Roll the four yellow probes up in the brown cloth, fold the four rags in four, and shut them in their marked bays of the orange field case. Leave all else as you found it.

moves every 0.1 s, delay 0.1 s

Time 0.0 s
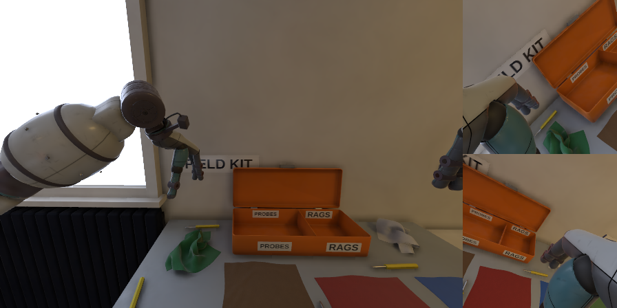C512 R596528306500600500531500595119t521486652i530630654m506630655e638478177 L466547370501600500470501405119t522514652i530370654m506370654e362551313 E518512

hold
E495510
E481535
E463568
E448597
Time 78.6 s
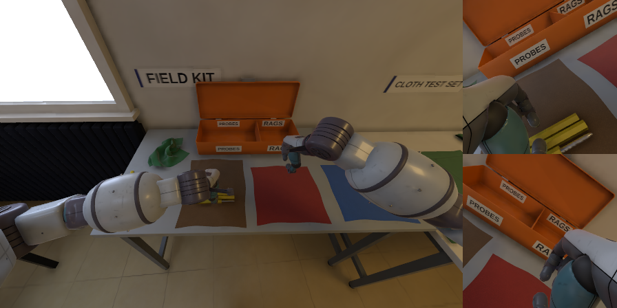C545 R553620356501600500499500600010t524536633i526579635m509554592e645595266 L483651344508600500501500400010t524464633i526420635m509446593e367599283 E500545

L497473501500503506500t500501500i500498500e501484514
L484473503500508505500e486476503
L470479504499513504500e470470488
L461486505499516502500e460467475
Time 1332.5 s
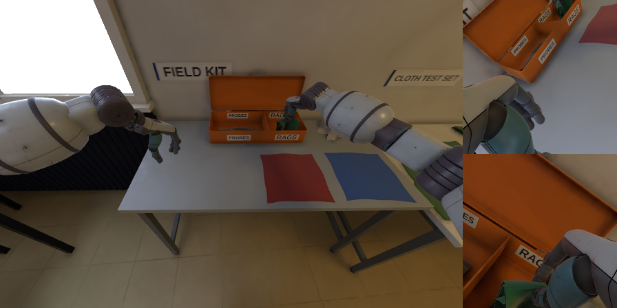C545 R575625442500599516500484599000t522551652i531569655m506567652e626573303 L437613364493599488450486414049t522477653i530408655m506407655e342561271 E500545

R500505504499501500500
R500504504498501500500
R500504504
R500504505499500500500
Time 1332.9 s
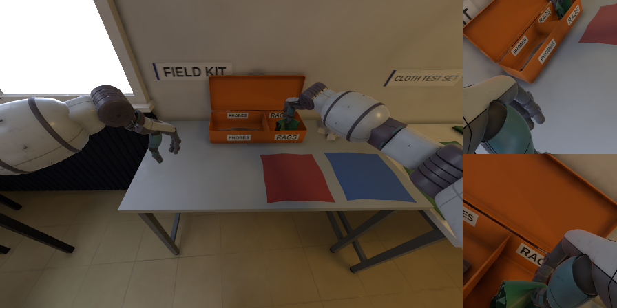C545 R575626444500599514501486599000t522551652i531569655m506567652e624573305 L437613364493599488450486414049t522477653i530408655m506407655e342562271 E500545

R500505505499500500500
R500504505498500500500
R501504505
R500504505499500500500
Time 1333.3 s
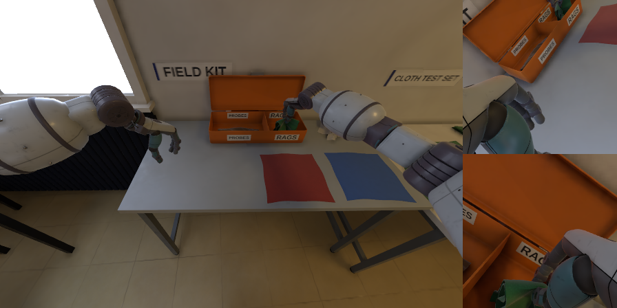C545 R575628446500599511501489599000t522551652i531569655m506567652e621574307 L437613364493599488450486414049t522477653i530408655m506407655e342561271 E500545

R500504505499500500500
R500503504499500500500
R500504504498500500500
R500505504
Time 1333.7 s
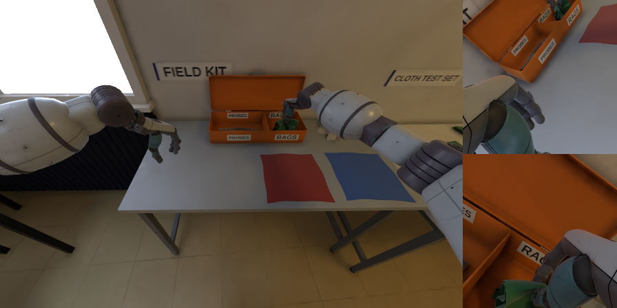C545 R575630447500600510501490600000t522551652i531569655m506567652e619574309 L437613364493599488450486414049t522477653i530408655m506407655e342561271 E500545

R499504505499500500500
R501504505499500499500
R500504505
R500505504499500500500
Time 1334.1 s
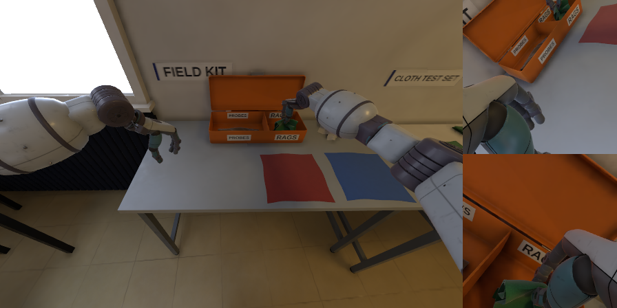C545 R575632449500600508500492600000t522551652i531569655m506567652e616574310 L437613364493599488450486414049t522477653i530408655m506407655e342562271 E500545

R499505504498500500500e494497505
R501504505
R501504505499500500500
R500505504499500500500
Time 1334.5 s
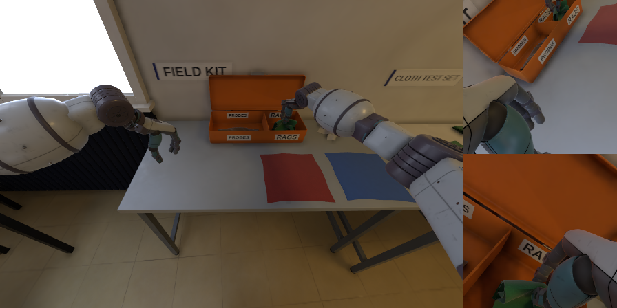C545 R575633451500600506500494600000t522551652i531569655m506567652e613573313 L437613364493599488450486414049t522477653i530408655m506407655e342561271 E500545

R500504504499500500500
R500504504499500500500
R500504504499500500500
R500505504
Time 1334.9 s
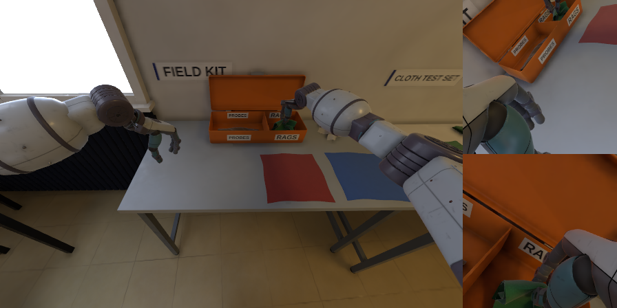C545 R575635452500600504500496600000t522551652i531569655m506567652e610573314 L437613364493599488450486414049t522477653i530408655m506407655e342561271 E500545

R500505504499500500500
R500505504
R500504505499500500500
R501504505499500499500
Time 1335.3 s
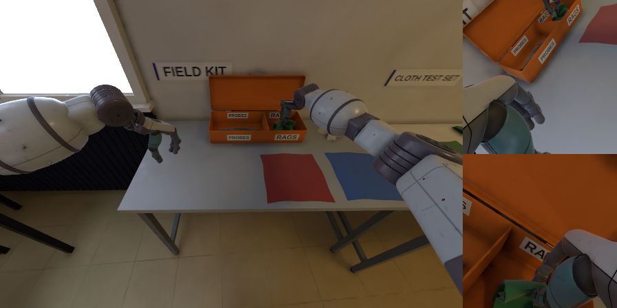C545 R575637454499600503500497600000t522551652i531569655m506567652e607573316 L437613364493599488450486414049t522477653i530408655m506407655e342561271 E500545

R500504504
R499505504499500500500
R500505504
R501504504
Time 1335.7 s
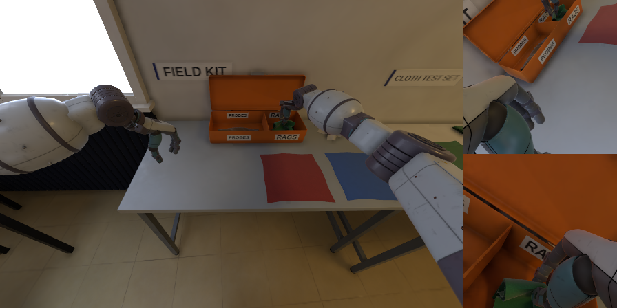C545 R575639456500600501500499600000t522551652i531569655m506567652e604574318 L437613364493599488450486414049t522477653i530408655m506407655e342561271 E500545

R500505504499500500500
R500505504
R499504504
R501504504500501499500
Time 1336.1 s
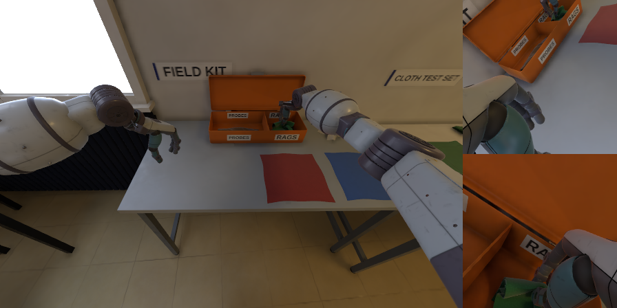C545 R575641457499600500500500600000t522551652i531569655m506567652e600574320 L437613364493599488450486414049t522477653i530408655m506407655e342561271 E500545

R500505504
R500505504499500500500
R500505504
R500505504
